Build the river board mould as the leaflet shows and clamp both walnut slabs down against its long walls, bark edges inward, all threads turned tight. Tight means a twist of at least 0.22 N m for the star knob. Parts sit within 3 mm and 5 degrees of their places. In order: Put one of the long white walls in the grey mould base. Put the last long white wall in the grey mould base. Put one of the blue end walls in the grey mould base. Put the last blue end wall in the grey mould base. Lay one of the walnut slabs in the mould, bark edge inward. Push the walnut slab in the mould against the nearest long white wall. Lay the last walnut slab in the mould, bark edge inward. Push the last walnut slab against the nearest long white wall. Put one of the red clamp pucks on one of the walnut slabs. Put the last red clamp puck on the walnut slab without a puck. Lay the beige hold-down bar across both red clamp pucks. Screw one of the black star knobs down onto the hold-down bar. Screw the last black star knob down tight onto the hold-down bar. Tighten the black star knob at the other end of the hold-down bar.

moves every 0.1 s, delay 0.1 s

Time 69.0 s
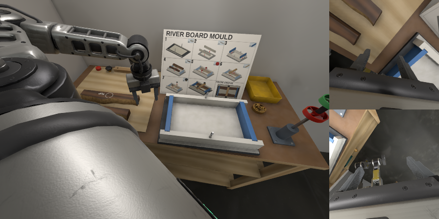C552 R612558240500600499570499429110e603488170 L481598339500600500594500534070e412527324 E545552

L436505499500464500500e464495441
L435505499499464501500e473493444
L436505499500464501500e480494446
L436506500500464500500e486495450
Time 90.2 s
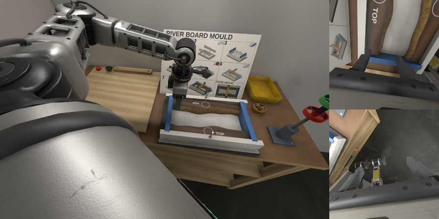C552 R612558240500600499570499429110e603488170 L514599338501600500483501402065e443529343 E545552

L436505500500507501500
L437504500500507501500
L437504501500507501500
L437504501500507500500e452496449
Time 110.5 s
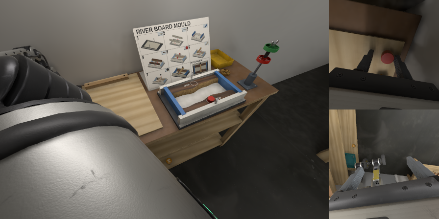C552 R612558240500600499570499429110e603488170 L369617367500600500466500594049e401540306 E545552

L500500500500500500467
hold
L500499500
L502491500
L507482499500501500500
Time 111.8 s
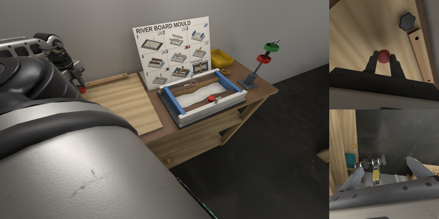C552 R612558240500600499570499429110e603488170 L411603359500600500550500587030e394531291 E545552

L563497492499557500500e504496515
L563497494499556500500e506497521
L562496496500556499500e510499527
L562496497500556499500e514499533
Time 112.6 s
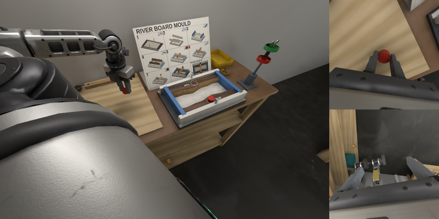C552 R612558240500600499570499429110e603487170 L461600357499600500586500448030e403529313 E545552

L561496509500556499500
L561496512500556500500
L560496515500556500500
L559496518500556499500e552496533
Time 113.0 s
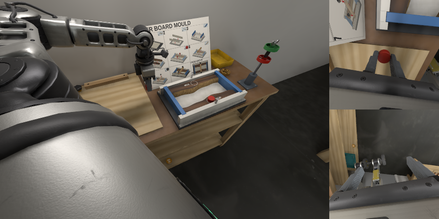C552 R612558240500600499570499429110e603488170 L491598362499600500509500400030e426528335 E545552

L559496520500556499500e555496528
L559496522501556499500e558496521
L560497522501552500500
L561498522500545500500
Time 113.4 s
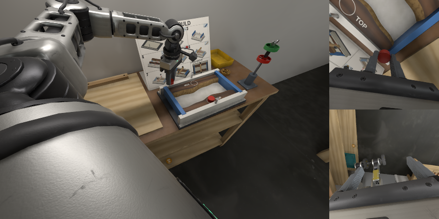C552 R612558240500600499570499429110e603488170 L517596371500600500434500425030e451526345 E545552

L560503522500535500500
L557508521501524499500
L542512515501514499500
L524515509
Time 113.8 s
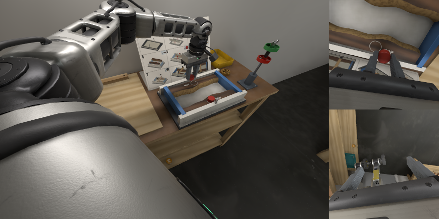C552 R612558240500600499570499429110e603488170 L538598379500600500411500455030e473529346 E545552

L509511505500501500500
L503505502
hold
hold
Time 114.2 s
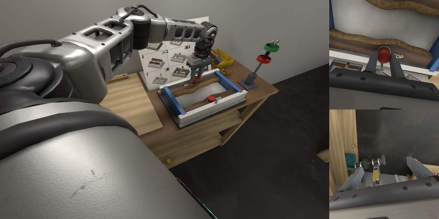C552 R612558240500600499570499429110e603488170 L543602381500600500410500457030e482532345 E545552

L499504500
L499508500
L499510500501501500500
L500510500
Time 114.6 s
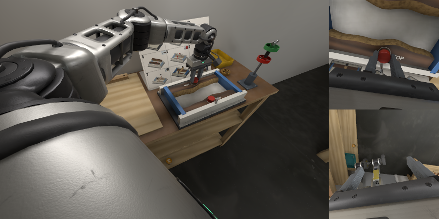C552 R612558240500600499570499429110e603488170 L542605381500600500410500457030e482533345 E545552

L500508500500500500500
L500505500
hold
hold
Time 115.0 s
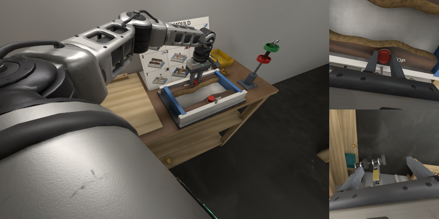C552 R612558240500600499570499429110e603488170 L542607381500600500410500457030e482534345 E545552

L500501500500500500537
hold
hold
hold
L500494500
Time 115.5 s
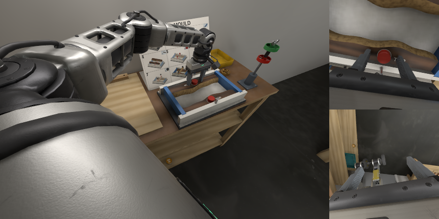C552 R612558240500600499570499429110e603488170 L542607381500600500410500457067e482534345 E545552

L500485500
L496475500
L489469498500499500500
L473472496500495500500
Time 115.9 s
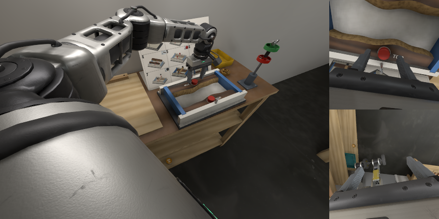C552 R612558240500600499570499429110e603488170 L542601381500600500409500458067e481531345 E545552

L454483492500491500500
L440494490499484500500
Re500500499 L435500488499477500500e435494494
L434503488500472500500
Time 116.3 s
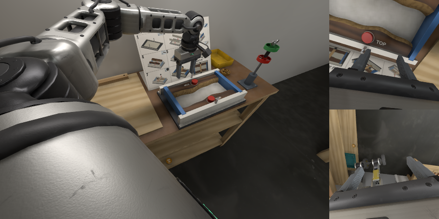C552 R612558240500600499570499429110e603488170 L524593378500600500416500445067e460527347 E545552

L434506489500470500500
L434507491499470500500
L433507493499470501500
L433506496499470501500
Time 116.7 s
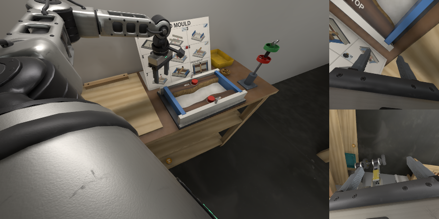C552 R612558240500600499570499429110e603488170 L496595373501600501447501415067e433527339 E545552

L434506499499471500500
L434507504500471500500
L435507510500470501500
L438506520500471501500
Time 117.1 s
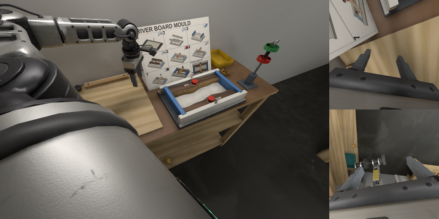C552 R612558240500600499570499429110e603488170 L467598372500600500489500401067e414528325 E545552

L443506531500472500500
L448508538500476500500
L453511540500482500500
L464514534500488501500
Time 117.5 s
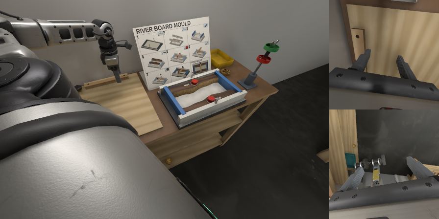C552 R612558240500600499570499429110e603488170 L439601386500600500533500406067e412528323 E545552

L478516523
L490513512
L497506504501500500500
L500501501501500500500
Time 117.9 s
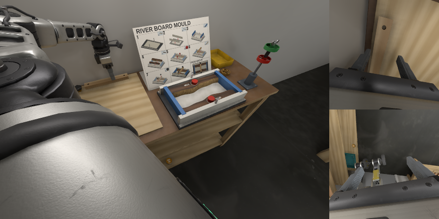C552 R612558240500600499570499429110e603488170 L430607394500600499540500408067e416529328 E545552

hold
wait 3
L501500500
hold
hold
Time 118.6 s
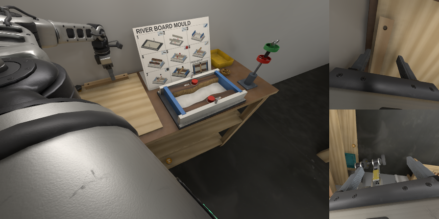C552 R612558240500600499570499429110e603488170 L430607395500600500540500408067e416529328 E545552

hold
L501506500
L502512501
L501517501
L500519500
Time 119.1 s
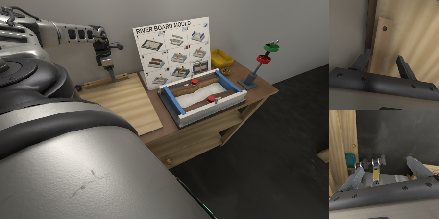C552 R612558240500600499570499429110e603488170 L431610395500600500540500408067e417529329 E545552

L500517500
L500512500
L500506500
hold
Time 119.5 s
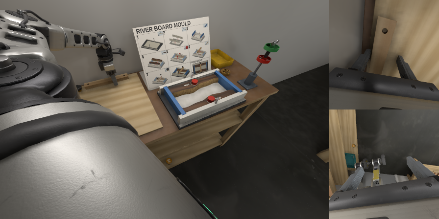C552 R612558240500600499570499429110e603488170 L431616395500600500540500408067e420530331 E545552

hold
L500500500500500500460
L500500500500500500460
L500500500500500500460
L500500500500500500462
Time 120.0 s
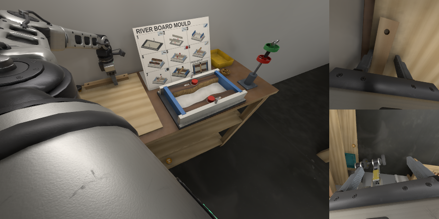C552 R612558240500600499570499429110e603488170 L431617395500600500540500408034e420530331 E545552

L500499499
L505498492
L512496482500499500500
L521492468500495500500
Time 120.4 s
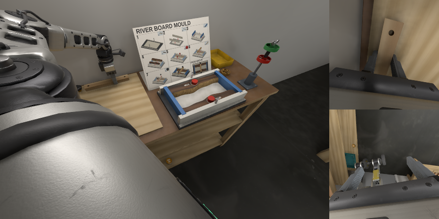C552 R612558240500600499570499429110e603488169 L432617392500600500540500408034e417529328 E545552

L530489457499490500500
L538487453499483500500
L544486453499478500500
L549485457500474500500
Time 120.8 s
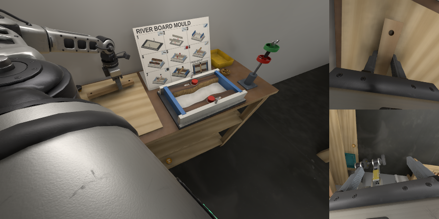C552 R612558240500600499570499429110e603488170 L446612375499600500557500418034e409526320 E545552

L552484463500472500500
L557483471499472499500
L561483479499472499500
L563483488499471500500
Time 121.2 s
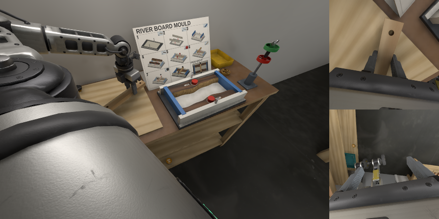C552 R612558240500600499570499429110e603488170 L466606361500600500582500442034e411527322 E545552

L564483496500471500500
L564483505500472500500e547502534
L563484512500472500500e553497532
L563484517500471500500
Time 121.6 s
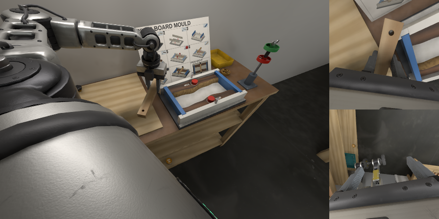C552 R612558240501600499570499429110e603488170 L494599359500600500598500481034e427530336 E545552

L562485518500472500500
L562485519500473499500
L562487519500476499500
L560492518501482500500
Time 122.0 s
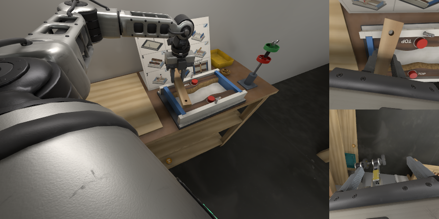C552 R612558240500600499570499429110e603488170 L524591368500600499596500527034e459528347 E545552

L555498516501487500500
L539506512500493499500
L521511507500498499500
L508509504
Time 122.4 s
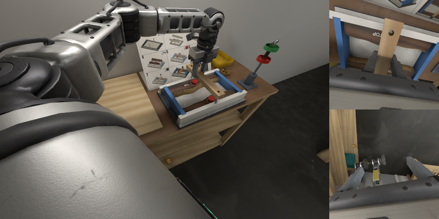C552 R612558240500600499570499429110e603488170 L544591374500600499590500543034e479530346 E545552

L502504502501500500500
hold
hold
hold
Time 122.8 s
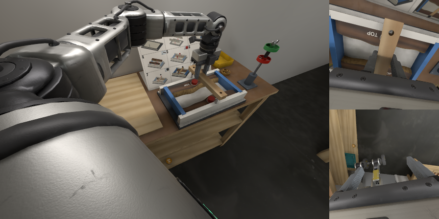C552 R612558240500600499570499429110e603488170 L545593375500600500590500543034e480530345 E545552

hold
L499499500
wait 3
L500501500
L500503499
L500506499
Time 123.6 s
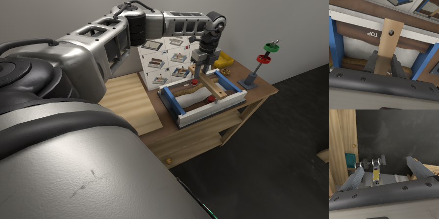C552 R612558240500600499570499429110e603488170 L545593375500600500590500543034e480531345 E545552

L500506500
L500506500
L500505500
L500505500
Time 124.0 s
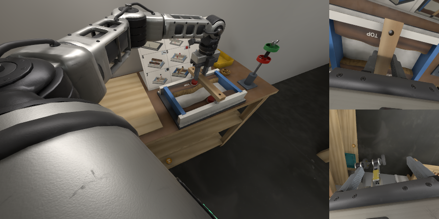C552 R612558240500600499570499429110e603488170 L545596375500600500591500543034e480532345 E545552

L500505500
L500506500
L500506500
L500504500
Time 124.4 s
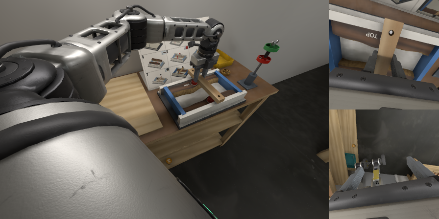C552 R612558240500600499570499429110e603488170 L545598375500600500591500543034e480533345 E545552

hold
L500500500
hold
hold
L500505500
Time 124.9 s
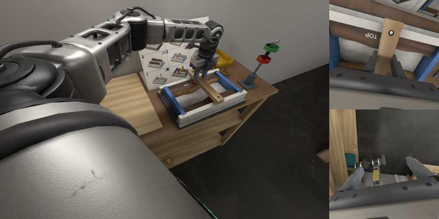C552 R612558240500600499570499429110e603488170 L545599375500600500591500543034e480533345 E545552

L500510500
L500510500
L500507500
L500504500
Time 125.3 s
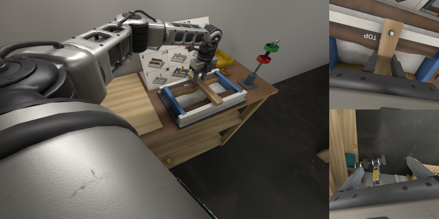C552 R612558240500600499570499429110e603488170 L545603375500600500591500543034e481535345 E545552

L500502500
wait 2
L499501500500500500517
hold
L500501500
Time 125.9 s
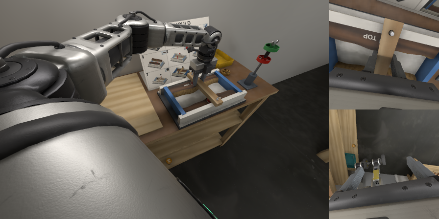C552 R612558240500600499570499429110e603488170 L545603375500600500591500542044e481535345 E545552

hold
L500495500
L500486500
L496475500
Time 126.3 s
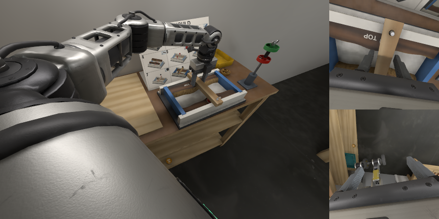C552 R612558240500600499570499429110e603488170 L545602374500600500591500543051e480535345 E545552

L489468500
L473470501500499500500
L454480500499496500500e452487504
L440491500499492500500
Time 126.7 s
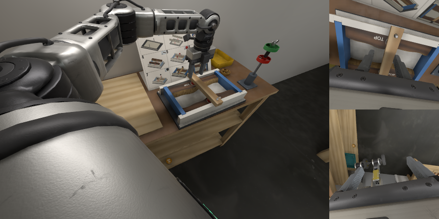C552 R612558240500600499570499429110e603488170 L537590375500600501590500544051e473530347 E545552

L435498500500489500500
L434501500500487500500
L434502500499485500500
L434503500499483501500
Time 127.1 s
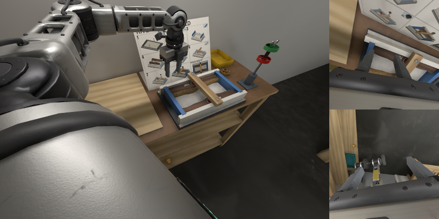C552 R612558240500600499570499429110e603488170 L505589374501600500579499561051e440528342 E545552

L435503500500483501500
L435503500500484500500
L434503500499484500500
L434504500499483501500
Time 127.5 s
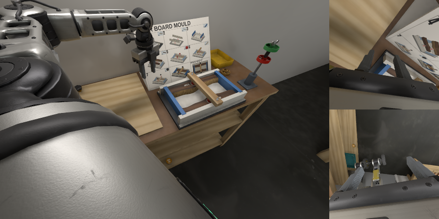C552 R612558240500600499570499429110e603488170 L480590374501600500564499577051e424528334 E545552

L435504501500483501500
L435503501500484500500e469500469
L435502500500484500500e473501469
L435503500500483500500e477501470
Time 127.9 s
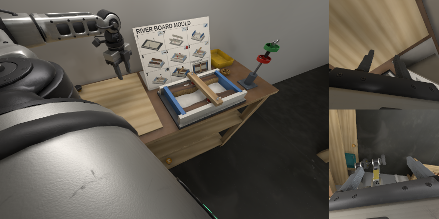C552 R612557240500600499570499429110e603487170 L452591374501600500543500590051e409526320 E545552

L435503500500483500500e481500473
L434503500500483501500e485500476
L434504500500484501500e488499481
L435506501500485500500e492500485
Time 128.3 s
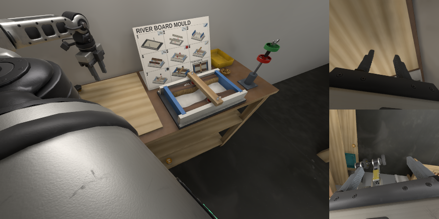C552 R612557240500600499570499429110e603488170 L424592374500600500519500598051e400527308 E545552

L436508501500486500500e495501491
Re501501500 L439514500500488501500e498504496
L444523500500492501500e502506503
L459527500500495500500
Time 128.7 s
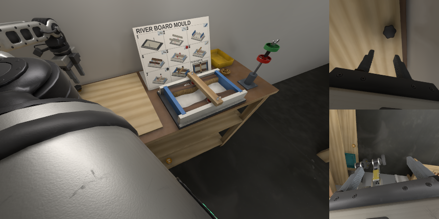C552 R612558240500600499570499429110e603488170 L394600374501600500498500600051e399529304 E545552

L478525501
L492517501
L498507501
hold
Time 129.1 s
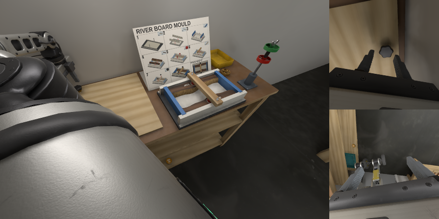C552 R612558240500600499570499429110e603488170 L387607374501600500496500600051e400530307 E545552

L500500500500500501500
hold
hold
L499506501
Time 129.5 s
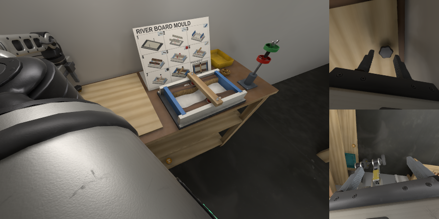C552 R612558240500600499570499429110e603488170 L387607374500600500496500600051e400530307 E545552

L497513502
L498517503
L500516501
L500510500
